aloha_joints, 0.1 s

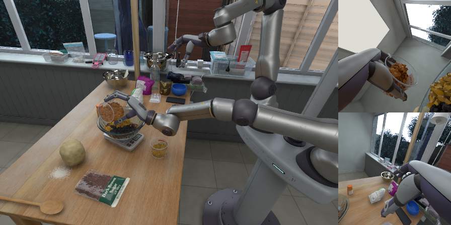R joints -1 -10 121 89 -62 -56, 376 -460 385, 47 -28 -84, 14 -91 38, 106, tips 16 -12 136, 28 115 137, 5 116 138, -18 116 134. L joints -41 93 39 5 -48 -42, 718 -324 219, 89 -33 -31, -14 44 -89, 95, tips 16 5 138, 28 -110 138, 6 -102 138, -16 -100 134. Camera 755 356 651, -33 -76 -56, -93 37 5
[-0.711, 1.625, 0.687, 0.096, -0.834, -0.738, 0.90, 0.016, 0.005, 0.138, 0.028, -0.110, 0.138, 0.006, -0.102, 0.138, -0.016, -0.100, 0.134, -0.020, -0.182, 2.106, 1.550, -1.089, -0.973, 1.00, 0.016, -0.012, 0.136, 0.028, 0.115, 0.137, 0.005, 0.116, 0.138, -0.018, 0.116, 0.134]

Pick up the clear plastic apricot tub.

[-0.726, 1.580, 0.738, 0.092, -0.791, -0.856, 0.75, 0.017, -0.012, 0.141, 0.027, -0.100, 0.141, 0.005, -0.094, 0.137, -0.017, -0.101, 0.134, -0.020, -0.182, 2.106, 1.550, -1.088, -0.973, 1.00, 0.016, -0.012, 0.136, 0.028, 0.115, 0.137, 0.005, 0.116, 0.138, -0.018, 0.116, 0.134]
